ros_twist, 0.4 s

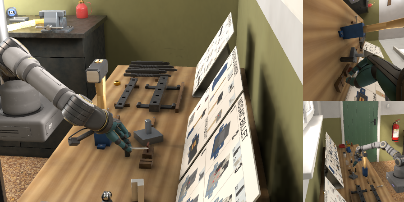R 502 -284 839, 57 5 -82, 0 100 6, 1, tips 13 29 105, 15 48 106, 5 38 53. Camera 727 -1342 1396, -14 92 -36, 99 14 -2

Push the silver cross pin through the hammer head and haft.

twist: {linear: {x: -0.122, y: 0.039, z: 0.074}, angular: {x: -0.09, y: -0.05, z: -0.05}}
gripper: {position: 0.000}
thumb: {thumb_x: 0.000, thumb_y: 0.000, thumb_z: 0.000}
index: {index_x: 0.000, index_y: 0.000, index_z: 0.000}
middle: {middle_x: 0.000, middle_y: 0.000, middle_z: 0.000}
